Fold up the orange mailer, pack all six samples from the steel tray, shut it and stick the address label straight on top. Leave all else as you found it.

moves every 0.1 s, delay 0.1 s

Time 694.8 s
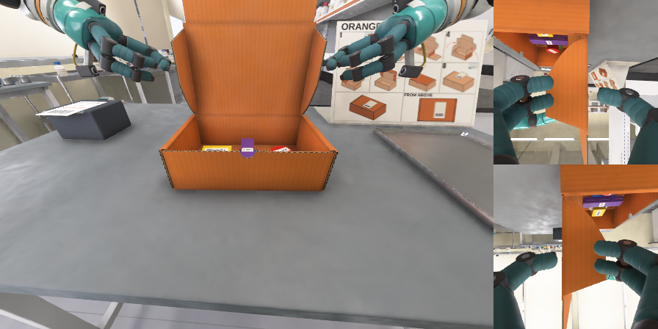C535 R543504332416554503497501400042t500470629i512529630m488529630e618446263 L463507332584555498502500600046t500532629i512469630m488469631e384463263 E500534

R502457504503503483500m500501500e489457494 L474488482500500517500
R503457505503503483500e486460495 L474488482500500518500
R504457506503502482500 L475488483500500518500
R502457507503502482500 L475487483500501517500
R498458507503502483500 L475488482500501517500
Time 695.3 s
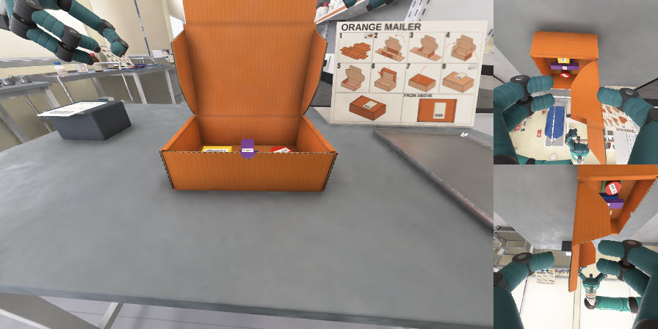C535 R545483335436576510495508400045t500468629i512531630m488530630e613429261 L450501323564577499502499600045t500532629i512469630m488469631e380452256 E500534

R487466509503503483500 L483491488500500512500
R473477512503503483500 L493497495
R463490515503502482500
R458498515504502482500
R457502513504502483500e440486513
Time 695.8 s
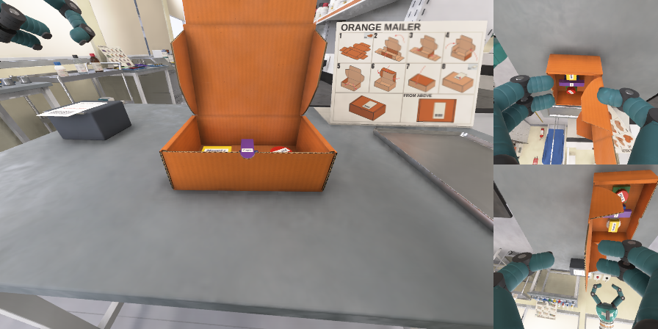C535 R534468342468593517495516401045t500468629i512531630m488530630e587413267 L442498318550587499503500600045t500532629i512469630m488469631e378446252 E500534

R457503512504502483500
R457503513504503483500
R458506514503503483500
R471504510502502488500
R488502503
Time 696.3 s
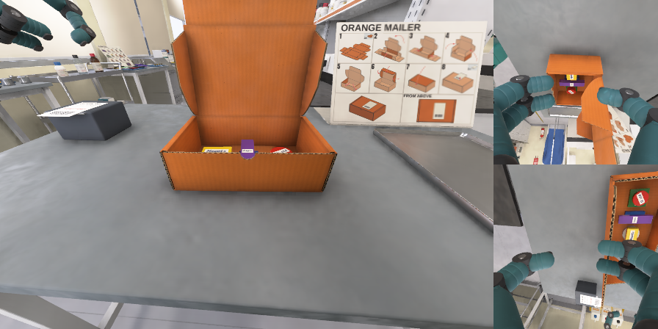C535 R512470349499597523497523403045t500468629i512531630m488530630e553415273 L442499318550586499503500600045t500532629i512469630m488469631e378447252 E500534

hold
hold
hold
R499500501
hold
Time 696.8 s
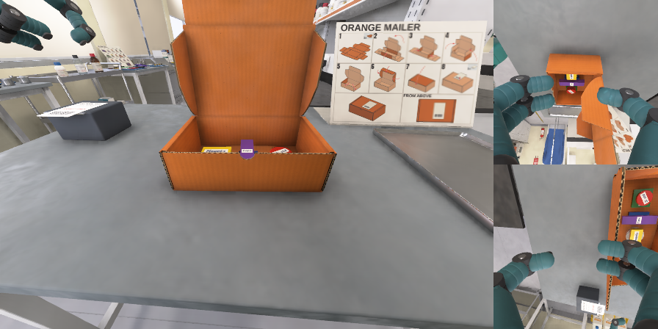C535 R511471349501597524497524403045t500468629i512531630m488530630e552415273 L442498318550586499503500600045t500532629i512469630m488469631e378447252 E500534

L500500501
hold
hold
hold
R500506500
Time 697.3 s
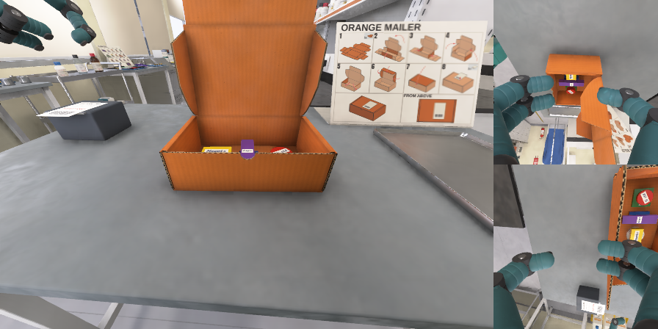C535 R511470349501597524497524403045t500468629i512531630m488530630e553415273 L442498319550586499503500600045t500532629i512469630m488469631e378447252 E500534

R501510499
R501510495502500500500
R500508488504500500500
R499506483506500500500i500500501
R498507481507500499500m500502501
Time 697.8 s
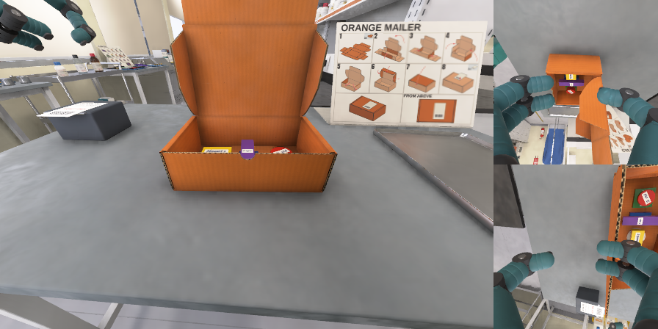C535 R511473345501596529497529404043t500468629i512529629m488528629e557410270 L442499319550586499503500600045t500532629i512469630m488469631e378447252 E500534

R498508480507500499500i500502502m500503502
R498509479507500500500i500503503m500504503
R498511479508500500500i500504503m500505503e513485485
R498512480509500499500i500505504m500506503e512489488
R498517484508500499500i500506504m500507504e509495494
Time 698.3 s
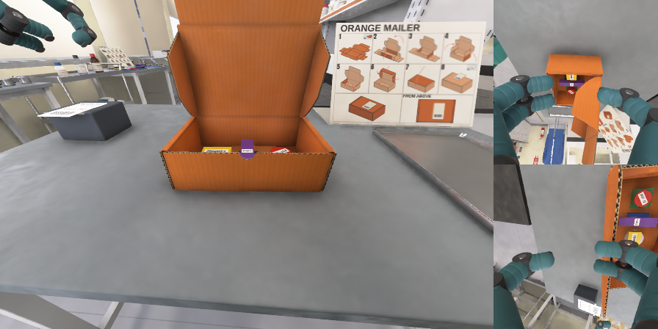C535 R510474334501591542497542409041t500468629i512527628m488527629e564401262 L442498319550586499503500600045t500532629i512469630m488469631e378447252 E500534

R498523489507500500500i500507505m500508504e505500500
R498527496i500507505m500509504e504505505 L499500502
R498522501502501500500i500505503e500506506
R499522502498501500500 Le501497500
R500521502494500500500m500501501
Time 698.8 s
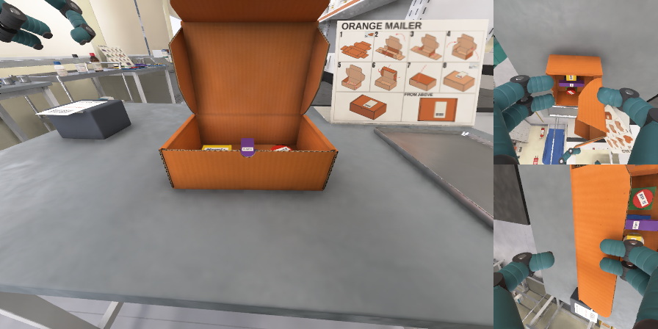C535 R510484330501590544497544410049t500468629i512534633m488535632e566403264 L442498319550586498503500600045t500532629i512469630m488469631e378446252 E500534

R501522504488500500500i500499500m500499500
R501526506483500500500
R501524507482500500500i500499499m500498499
R501521505484500500500i500499500m500498500
R501514503490500500500i500499500
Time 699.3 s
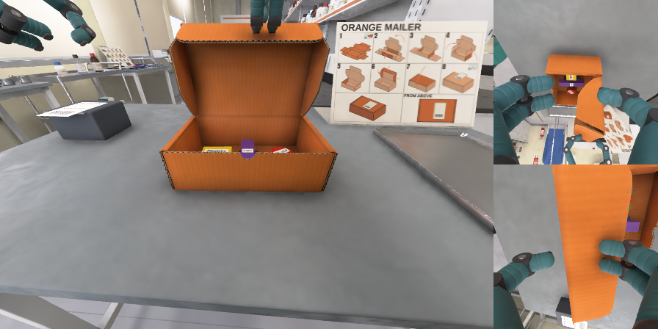C535 R510495331501599517496517402046t500468629i512531631m488532631e564416274 L442498319550586499503500600045t500532629i512469630m488469631e378446252 E500534

Rm500499500
Rm500499500
Rm500499500
R501504499499500500500
R503512489492499500500m500499500
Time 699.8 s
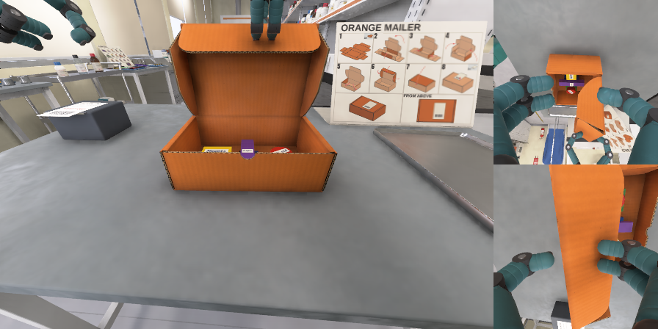C535 R510496331501599514496514401045t500468629i512531631m488531631e564418275 L442498319550586499503500600045t500532629i512469630m488469631e378446252 E500534

R505520478487499500500
R504521475
R502519475500500500500
R500518476507500500500
R500520477510500499500i500499499
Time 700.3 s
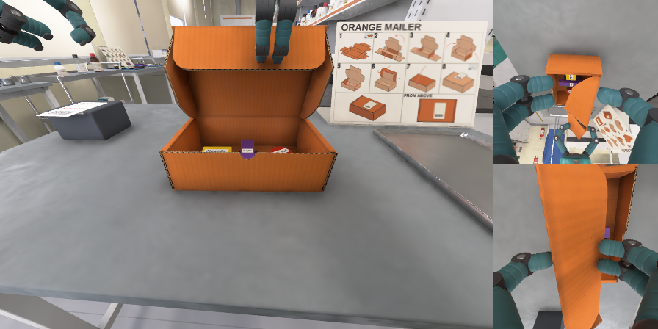C535 R511505319500600505497505400047t500467629i512532631m488531631e567419276 L442498319550586499503500600045t500532629i512469630m488469631e378446252 E500534

R499521479512500499500t500502500
R499522481513500500500
R499521484513499500500t500503500
R499520486511499500500m500497499
R499519489509500500500i500498499
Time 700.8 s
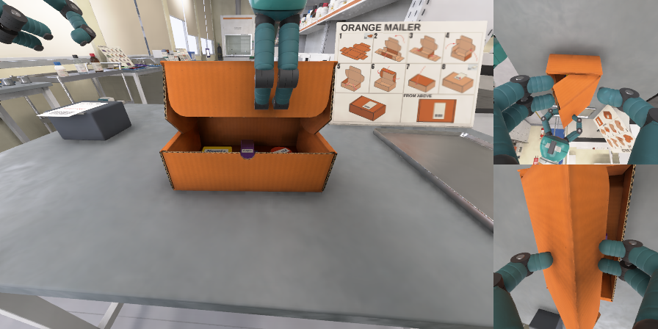C535 R511515310501596528498528404048t500467629i512532631m488532631e564410270 L442498319550586499503500600045t500532629i512469630m488469631e378446252 E500534

R499517492507500500500t500504500i500497499e486502501
R499516493504500500500m500496499
R500516494
R500513495494500500500
R500512494486500500500t500503501i500497500
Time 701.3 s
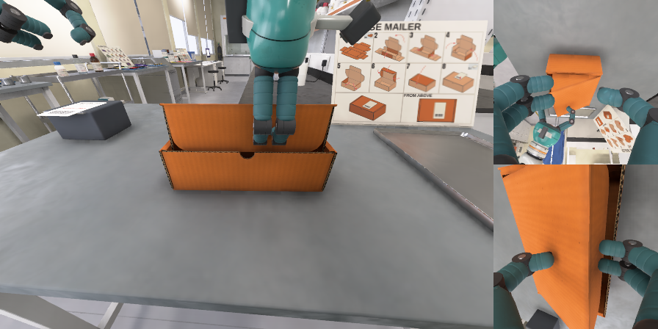C535 R511523305501594533497533406046t500468629i512532631m488532631e557411271 L442498319550586499503500600045t500532629i512469630m488469631e378446252 E500534

R500510495482500500500m500496499
R501510496481500500500i500496499
R501509497481500500500
R501508497482499500500m500497499
R500507498485499501500
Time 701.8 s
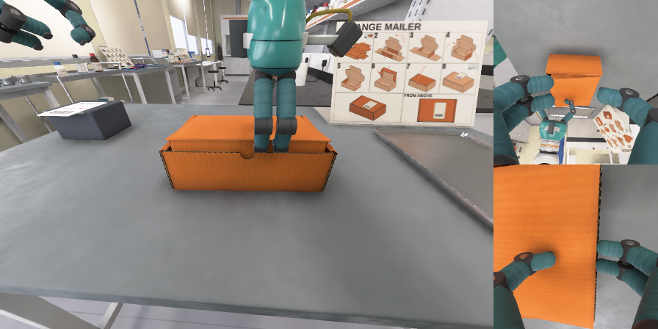C535 R511528302501600501497501400041t500470630i512528630m488528630e566424278 L442498319550586499503500600045t500532629i512469630m488469631e378446252 E500534

R500507499488500501500i500502500m500501500
R500507499493500500500t500500499i500502501m500503501
R500506499497500500500i500502501
R500492499t500499500
R501478500500499500500t500498501
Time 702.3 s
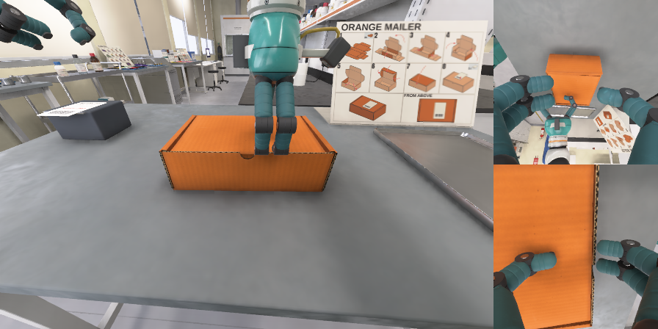C535 R511529301500599490497489401042t500471629i512530631m488530631e568429281 L442498319550586499503500600045t500532629i512469630m488469631e378446252 E500534

R504472505501493500500
R509474509501487500500
R514479514502484501500t500499500
R518483518502483501500
R519486520502483500500
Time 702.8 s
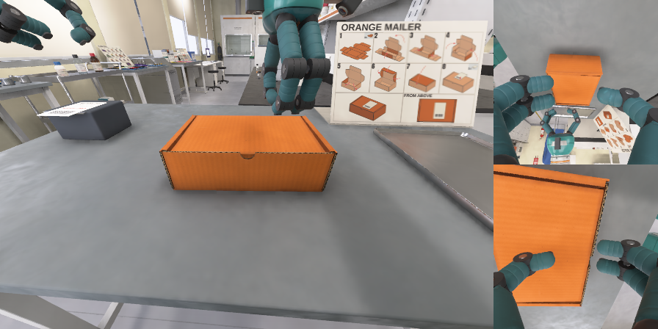C535 R516516306500600492517493402044t500469630i512530631m488530631e574424278 L442498319550586499503500600045t500532629i512469630m488469631e378446252 E500534

R520489520502483500500
R520490520502483501500
R521489521502483501500
R521489521503483500500
R520489520503483500500
